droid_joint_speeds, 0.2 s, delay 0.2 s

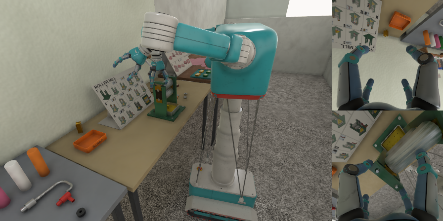R joints 88 16 -69 81 -94 93 93, 430 36 247, 1 0 -100, -98 21 -1, 83, tips 0 -49 123, 78 0 121, 0 48 123, -79 0 120. L joints 97 68 -84 126 -128 80 -130, 523 241 381, 76 13 -63, -56 62 -55, 103, tips 0 59 123, 59 0 123, 0 -58 124, -59 0 123. Torso joints 489. Base. Camera 98 994 619, 26 -83 -49, -96 -26 -6

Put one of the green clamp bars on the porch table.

[0.04, 0.01, 0.03, 0.00, 0.03, 0.03, 0.00, 0.45, 0.000, 0.000, 0.000, 0.000, 0.000, 0.000, 0.000, 0.000, 0.000, 0.000, 0.000, 0.000, 0.00, 0.00, 0.00, 0.00, 0.00, 0.00, 0.00, 0.18, 0.000, 0.000, 0.000, 0.000, 0.000, 0.000, 0.000, 0.000, 0.000, 0.000, 0.000, 0.000, 0.000, 0.000, 0.000, 0.00]
